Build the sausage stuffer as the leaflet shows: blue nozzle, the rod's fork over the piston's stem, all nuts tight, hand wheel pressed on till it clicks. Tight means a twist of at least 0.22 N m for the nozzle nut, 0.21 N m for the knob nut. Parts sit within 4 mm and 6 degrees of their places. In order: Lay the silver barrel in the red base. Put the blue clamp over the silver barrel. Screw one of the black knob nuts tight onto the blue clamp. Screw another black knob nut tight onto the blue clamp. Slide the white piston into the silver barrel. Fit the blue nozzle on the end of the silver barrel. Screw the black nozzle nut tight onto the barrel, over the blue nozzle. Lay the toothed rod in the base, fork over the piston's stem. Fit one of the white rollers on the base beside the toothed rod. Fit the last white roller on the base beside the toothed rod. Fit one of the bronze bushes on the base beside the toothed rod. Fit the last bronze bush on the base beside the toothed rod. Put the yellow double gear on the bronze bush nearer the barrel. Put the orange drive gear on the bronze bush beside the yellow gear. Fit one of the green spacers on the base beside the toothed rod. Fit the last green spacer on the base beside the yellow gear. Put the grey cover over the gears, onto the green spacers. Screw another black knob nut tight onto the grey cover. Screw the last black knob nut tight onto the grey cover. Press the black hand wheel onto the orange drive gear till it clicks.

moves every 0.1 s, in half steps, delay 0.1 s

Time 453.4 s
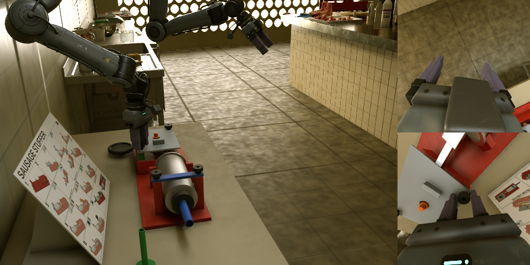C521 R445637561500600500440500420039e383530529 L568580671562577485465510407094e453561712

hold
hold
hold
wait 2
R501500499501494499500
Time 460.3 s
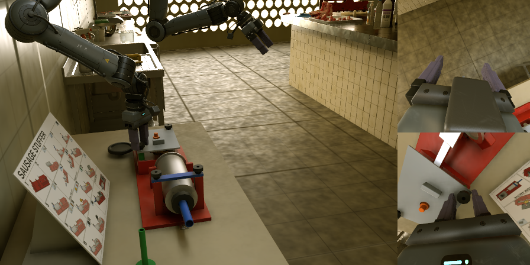C521 R445637561500600500475500403038e386528525 L568580671562577485465510407094e453561713

R500500500500402500500
R499500501500402500500
R501500499500402500500
R500500500500402500500
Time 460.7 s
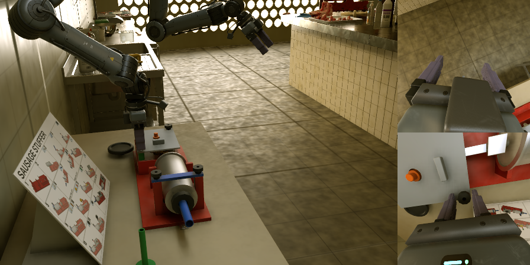C521 R445637562500600500540500408038e393526519 L568580671562577485465510407094e453561713

R500500500500402500477e518492484
R500500500500402500500
R500500500500410500500
R500500500500444500500
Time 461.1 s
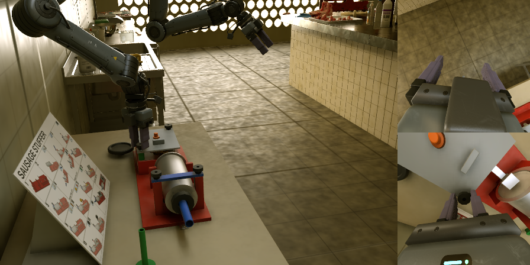C521 R445637561501600500593499462029e397524516 L568580671562577485465510407094e453561713

R499500501501488501500
R499500501501540501500
R499500501500580500500
R499500501500596500500
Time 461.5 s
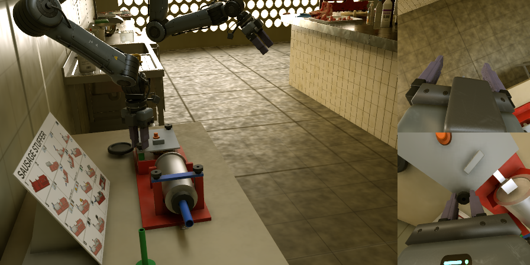C521 R445637561500600500579499438028e396524516 L568580671562577485465510407094e453561712

R499500501500598500500e474510519
R499500501500600500500
R499500501501600499500
R499500501501598499500
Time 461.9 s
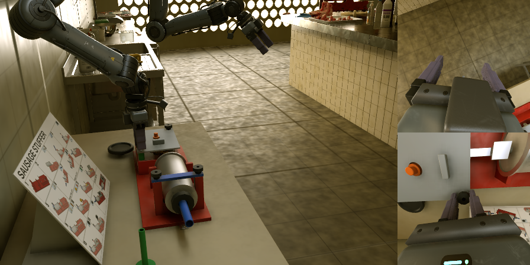C521 R445637561501600500514500401028e390526521 L568580671562577485465510407094e453561712

R499500501501598501510e468514531
R499500501501598501500
R499500501500592500500
R499500501500556500500
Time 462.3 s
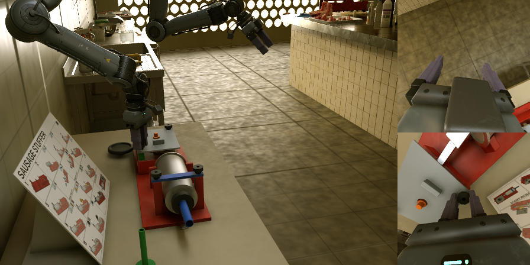C521 R445637561500600500444500417037e384529527 L568580671562577485465510407094e453561712

R500500500501518499500
hold
R500500500500500500500
hold
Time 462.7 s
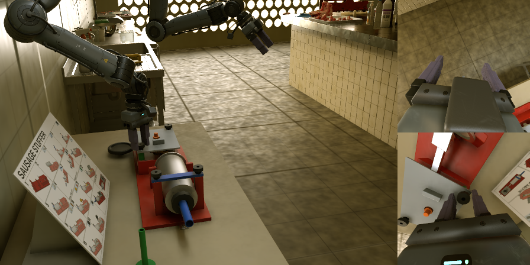C521 R445637561501600500438500422038e383529528 L568580671562577485465510407094e453561713

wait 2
R501498499
R501498499500492500500
R501500499499458501500
R500500500499422501500e525492474
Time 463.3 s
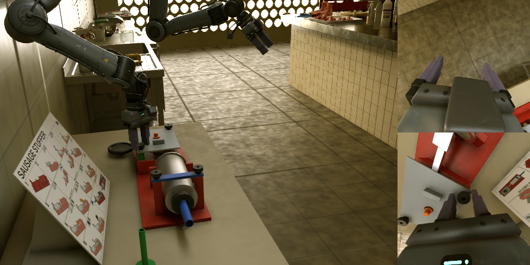C521 R445637561500600500443500418038e385529526 L568580671562577485465510407094e453561713

R501500499500406500500
R500500500501402501500
R500500500500402500500
R500500500500402500500e522488480
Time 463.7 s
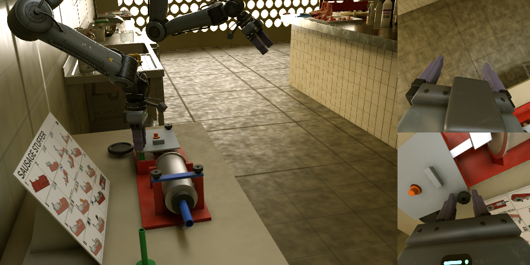C521 R445637561500600500511500401038e392526520 L568580671562577485465510407094e453561713

R499500499501402501500
R500500500501402501477
R500500500500402500500
R499500501501408499500
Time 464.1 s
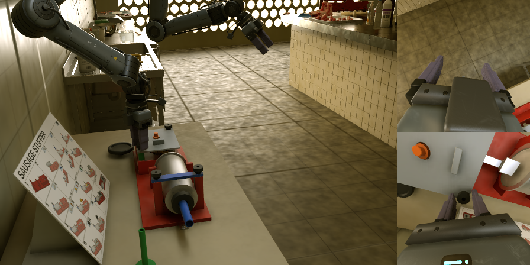C521 R445637561500600500576500435038e397524516 L568580671563577485465510407094e453561713

R500500500501444499500
R500498500500488500500
R500498500500540500500e486506509
R500498500500580500500
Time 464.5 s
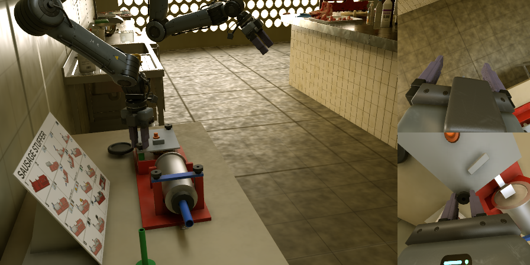C521 R445637561500600500588500452028e397524516 L568580671562577485465510407094e453561712

R500498500500596500500
R500498500500598500500
R500498500500598500500
R500498500500598500500
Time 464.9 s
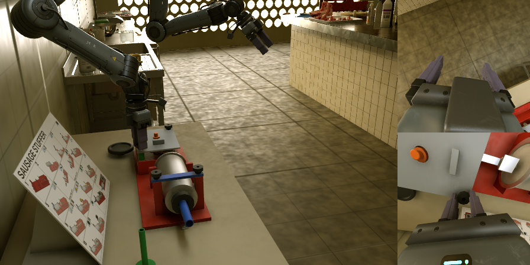C521 R445637561500600500533500406028e392526519 L568580671562577485465510407094e453561712

R500498500500598500500e470512526
R500498500500598500510
R500498500500598500500
R500498500500592500500
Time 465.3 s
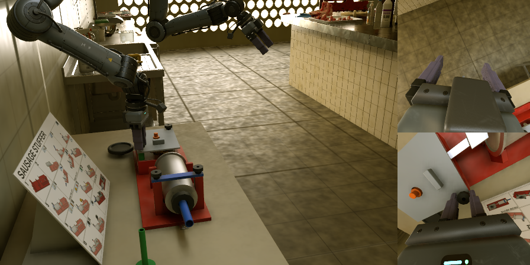C521 R445637561500600500459500409028e386529525 L568580671562577485465510407094e453561712

R500498500500558500500
hold
R500498500500502500500
hold
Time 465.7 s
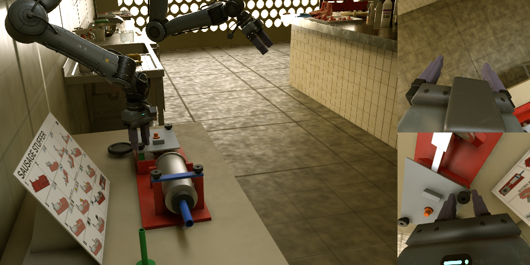C521 R445637561500600500437500422038e384530528 L568580671562577485465510407094e453561712

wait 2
R500502500
R500504500500492500500
R501502501500458500500e510496490
R501500499500422500500
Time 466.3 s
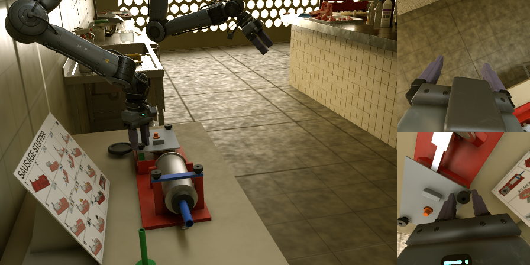C521 R445637562500600500449500414038e385529527 L568580671562577485465510407094e453561713

R500500500500406500500
R500500497500402500500
R500500500500402500500
R500500500501402499500e522490480
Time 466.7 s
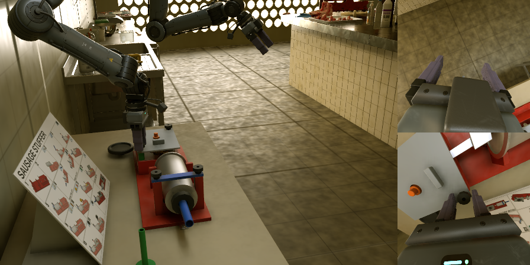C521 R445637561500600500520500402038e392526520 L568580671562577485465510407094e453561713

R499500501501402501500
R499500501500402500477
R503500500500402500500
R500500500500408500500
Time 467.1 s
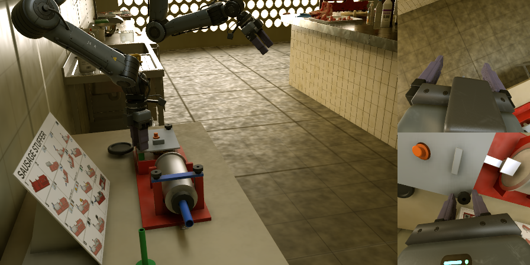C521 R445637562500600500582500442036e397525516 L568580671562577485465510407094e453561712

R500500500500444500500
R500500500500490500500
R500500500500540500500
R500500500500580500500e479506513
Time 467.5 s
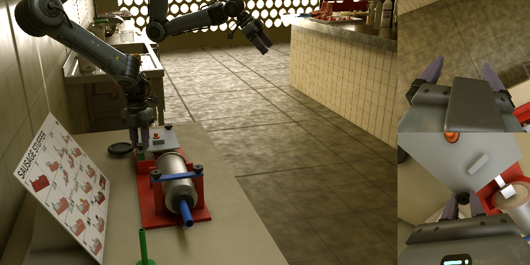C521 R445637561500600500591500458029e398524516 L568580671562577485465510407094e453561712

R500500500500596500500
R500500500500598500500
R500500500501598499500
R499500501500598500500e471510522
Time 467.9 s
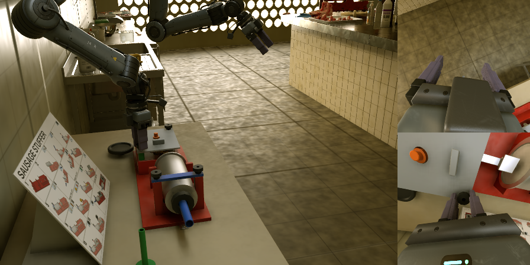C521 R445637561500600500532500405029e393526519 L568580671562577485465510407094e453561712

R499498501500598500500
R499498501500598500510
R499498501500598500500
R499498501500592500500e468514534
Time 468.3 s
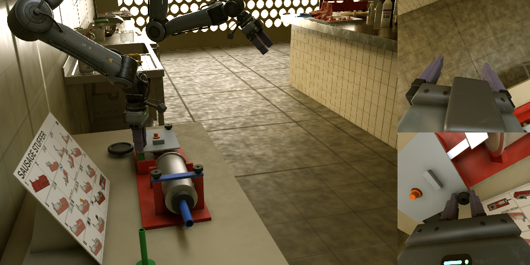C521 R445637561500600500467500406029e386529525 L568580671562577485465510407094e453561712

R499498501500556500500
R499498501500518500500
hold
hold
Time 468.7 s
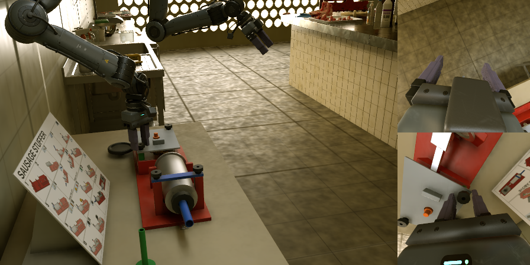C521 R445637561500600500437500422039e384530528 L568580671562577485465510407094e453561712

hold
hold
hold
R500500500501494499500
R500500500501458499500
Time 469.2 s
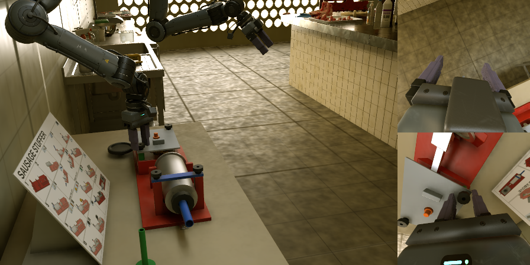C521 R445637562501600500442501418039e384530528 L568580671562577485465510407094e453561713

R500500500500420500500
R501500499500406500500
R500500500500402500500e526490475
R499500499500402500500
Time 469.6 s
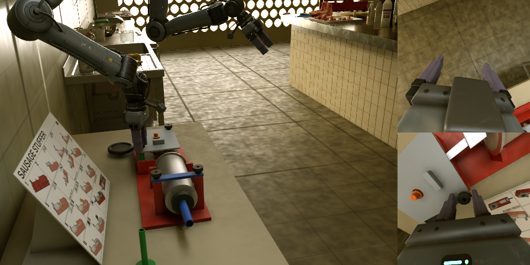C521 R445637561500600500501500400039e390527521 L568580671562577485465510407094e453561713

R499500501500402500500
R500500500500402500500
R500500500500402500477
R500500500500402500500
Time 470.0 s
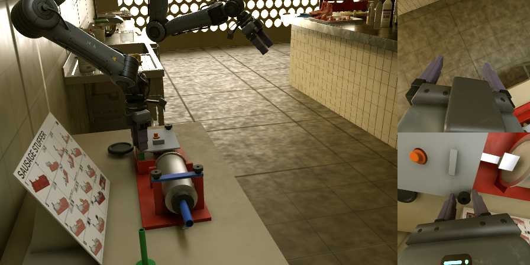C521 R445637561500600500569500428039e396525517 L568580671562577485465510407094e453561713

R500500500500410500500
R500500500500444500500
R500500500500488500500
R500500500500540500500e486504509
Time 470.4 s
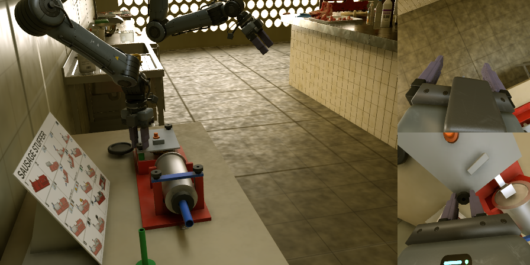C521 R445637561500600500593500462028e398524515 L568580671562577485465510407094e453561713

R500500500501580501500
R500500500501596501500
R500500500500598500500
R499500501500598500500
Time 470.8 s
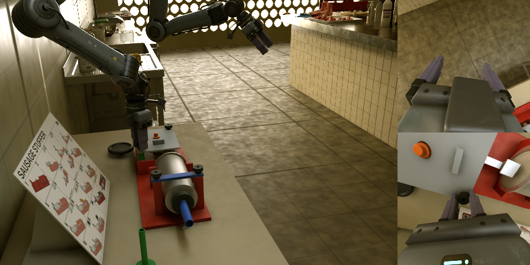C521 R445637561500600500549500413028e394525518 L568580671562577485465510407094e453561712

R499500501500598500500e471512522
R499500501500598500500
R500500500500598500511
R500500500501598501500
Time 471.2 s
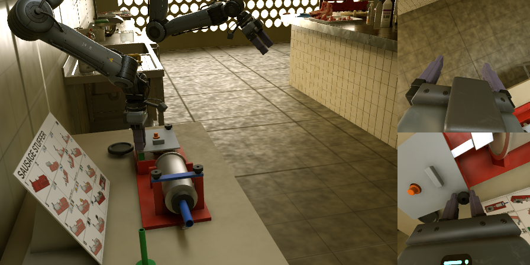C521 R445637561500600500467500406028e388528523 L568580671562577485465510407094e453561712

R499500501500592500500e468512534
R499500501500558500500
hold
hold
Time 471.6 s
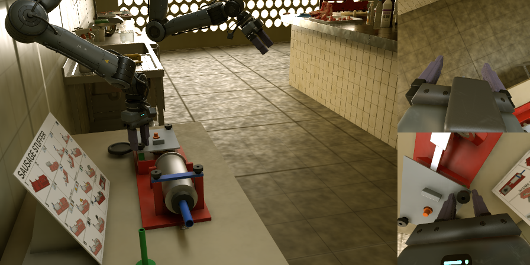C521 R445637562500600500436500423039e384530528 L568580671562577485465510407094e453561712

hold
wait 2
R501498499
R501498499499494499500
R501500499499458499500
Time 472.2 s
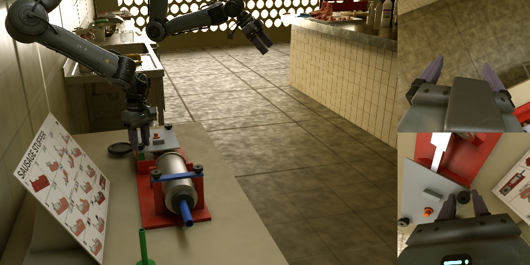C521 R445637561500600500438500421039e384529527 L568580671562577485465510407094e453561713

R500500500500420500500
R501500499500406500500
R500500500500402500500e526490475
R499500501500402500500
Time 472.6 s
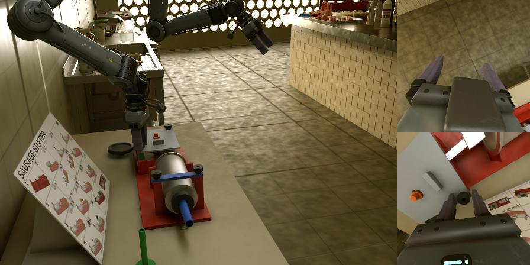C521 R445637561500600500501500400039e390527521 L568580671562577485465510407094e453561713

R499500501500402500500
R501500499500402500500
R501500499500402500477
R500500500500402500500
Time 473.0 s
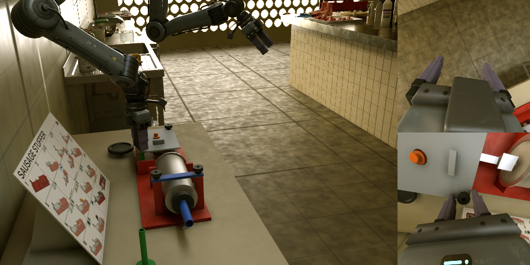C521 R445637561501600500569499427039e396524516 L568580671562577485465510407094e453561713

R499500501500408500500
R500500500500444500500
R499500499500490500500
R499500499500540500500e486504509
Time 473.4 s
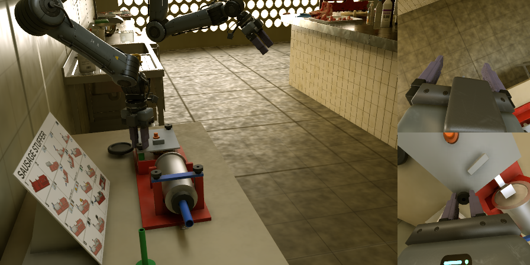C521 R445637562501600500592499462027e399523515 L568580671562577485465510407094e453561713

R500500500500580500500
R500500500500596500500
R499500499501598501500
R499500499501598501500
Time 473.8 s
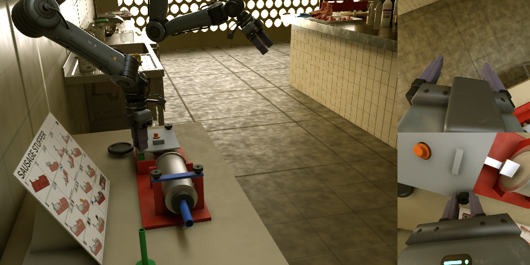C521 R445637561501600500549500413027e394525518 L568580671562577485465510407094e453561712

R499500499500600500500e472512523
R500500500500600500500
R500500500501598499512
R500500500501598499500
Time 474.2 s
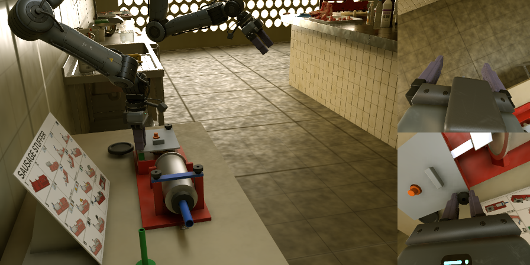C521 R445637561501600500466500406027e388528523 L568580671562577485465510407094e453561712

R499500501501592501500e468514534
R499500501501556501500
R499500501500518500500
hold
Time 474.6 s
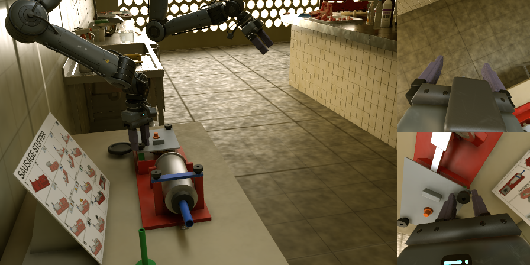C521 R445637561500600500436500423039e384530528 L568580671562577485465510407094e453561713

hold
hold
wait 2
R501500499503494500500
R501500499503458500500
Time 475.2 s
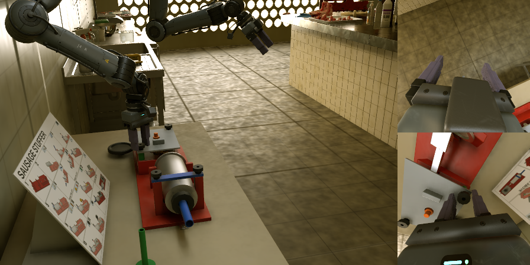C521 R445637561500600501438501422039e384529527 L568580671562577485465510407094e453561713

R501498499500420500500
R500498500499404499500
R499500501500402500500
R500500500500402500500e522492480
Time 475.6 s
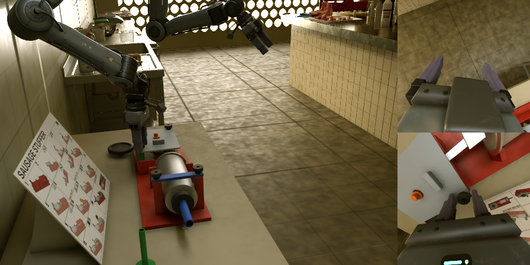C521 R445637561500600500510500400039e391526521 L568580671562577485465510407094e453561713

R501500499500402500500
R499500501500402500500
R500500500500402500477
R500500500500402500500
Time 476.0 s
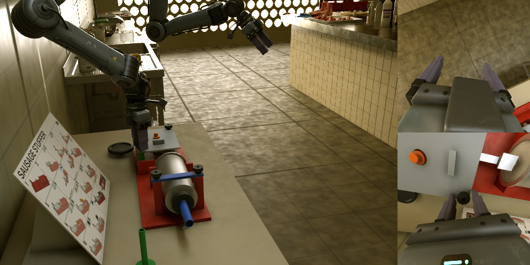C521 R445637561500600500575500434039e396525517 L568580671562577485465510407094e453561713

R500500500500410500500
R500500500500444500500
R501500499500488500500
R501500499500540500500
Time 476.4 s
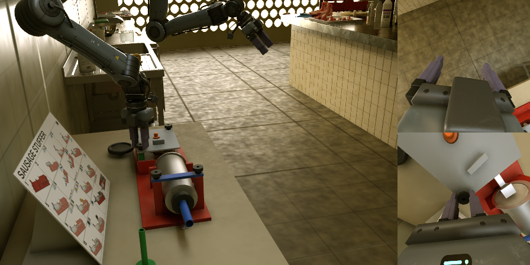C521 R445637561500600500592500461028e399524515 L568580671562577485465510407094e453561713

R501500499500580500500e479508513
R501500499500596500500
R501500501500600500500
R501500501500600500500
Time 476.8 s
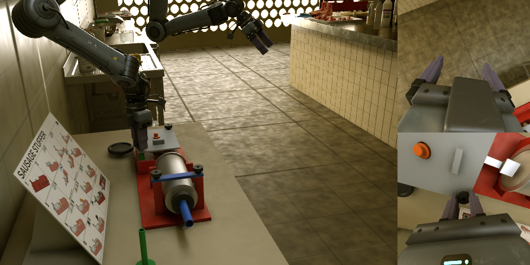C521 R445637561500600500548500412027e394525518 L568580671562577485465510407094e453561712

R501500501500598500500
R501500501500598500500e471512525
R500500500501598499512
R501500501501598499500
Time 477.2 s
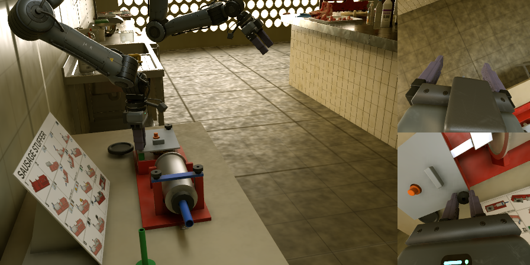C521 R445637561500600500466500406027e388527523 L568580671562577485465510407094e453561712

R500500500501592501500
R500500500501556501500
R500500500500518500500
R501500499
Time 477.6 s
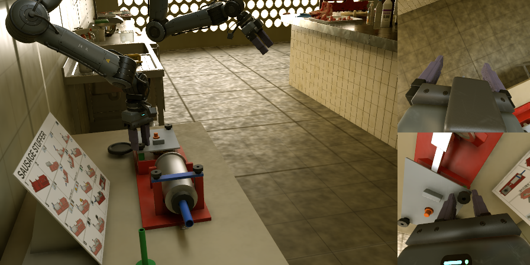C521 R445637561500600500436500423039e385529527 L568580671562577485465510407094e453561712

R500500500500500500500
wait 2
R499500501
R499502501500492500500
R499502501500454500500e511496488
